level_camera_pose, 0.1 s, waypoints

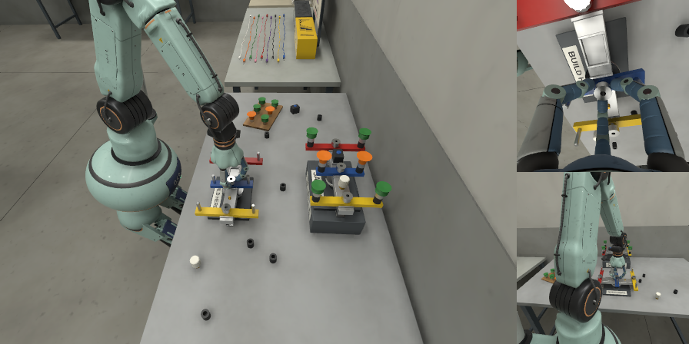R -108 624 560, 0 100 1, 70 0 -71, 29, tips 0 -23 147, 19 11 147, -20 11 147. Base. Camera 723, -2 73 69, 100 3 0
R473656390500600501570500429029t500500500i500500500m500500500 B500500500

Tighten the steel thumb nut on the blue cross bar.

R473656390500600499600500492028
